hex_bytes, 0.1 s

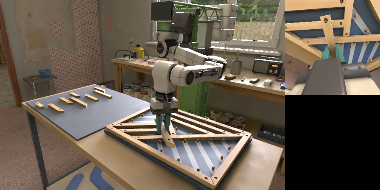R 81 384 665, 0 100 1, 98 0 17, 21. Base. Camera 468, 0 35 94, 100 0 0

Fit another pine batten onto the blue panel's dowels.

6F08E980B8087FB867FFE800800800
